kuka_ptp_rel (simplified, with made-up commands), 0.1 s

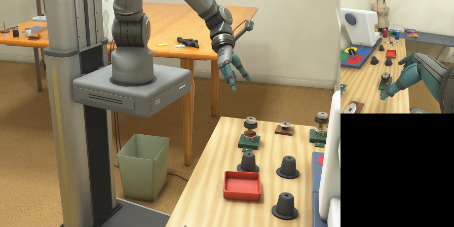R joints 69 24 88 138 90 -68 2, 439 -46 152, 61 -3 -79, -5 -100 0, 60, tips 13 -11 103, 13 88 104, 6 36 62. Torso joints 488. Base. Camera 842 -1146 544, -45 80 -38, 87 49 0

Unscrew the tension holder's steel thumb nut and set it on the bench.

PTP_REL {A1 -1.02, A2 0.53, A3 -0.98, A4 -1.09, A5 1.08, A6 -0.49, A7 -0.97}
GRIP(57.9)
SET_thumb({thumb_x 0.1, thumb_y 1.9, thumb_z 0.5})
SET_index({index_x -0.3, index_y -2.7, index_z 0.5})
